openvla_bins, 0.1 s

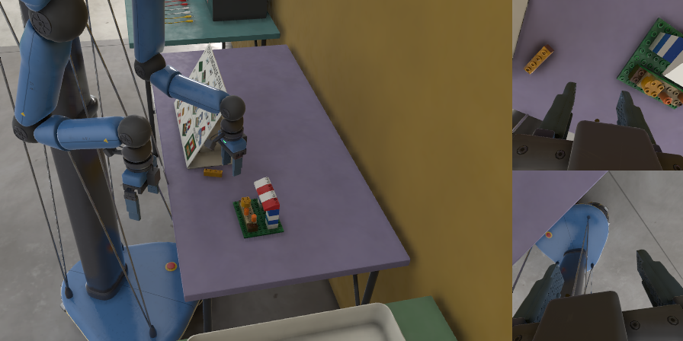R -286 80 1347, -4 76 65, -29 61 -74, 94. L -79 -14 1690, -5 76 65, 54 57 -62, 53. Base. Camera 1969, 4 -76 -65

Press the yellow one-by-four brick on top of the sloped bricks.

128 128 128 128 128 128 255 118 128 142 128 147 143 144 128 128 128
